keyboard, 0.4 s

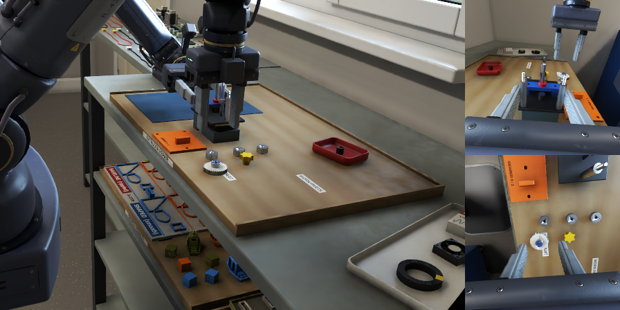R 1 309 876, 0 100 0, 89 0 46, 48. L -22 325 1070, 45 13 -88, -89 0 -45, 65. Camera 405, 3 39 92, 100 -8 0

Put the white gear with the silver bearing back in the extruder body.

R> d1 f31 s15 L> x10
